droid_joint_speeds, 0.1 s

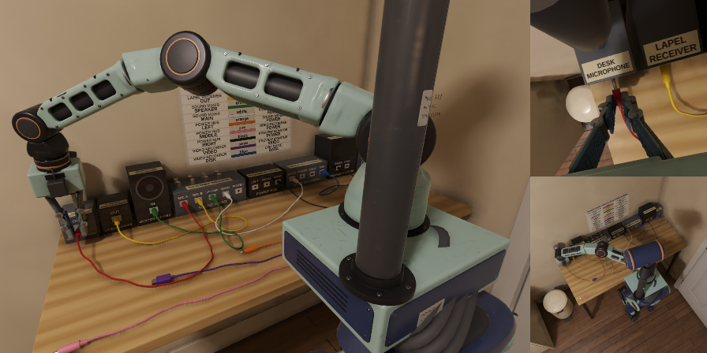R joints -42 68 21 47 -30 63 62, 509 523 59, 16 0 -99, 0 -100 0, 14. Torso joints 316. Base. Camera -275 387 437, 83 -43 -36, -47 -88 -2

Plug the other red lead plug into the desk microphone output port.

[0.00, 0.15, 0.00, -0.32, 0.02, 0.13, -0.14, 1.00, 0.000, 0.000, 0.000, 0.00]
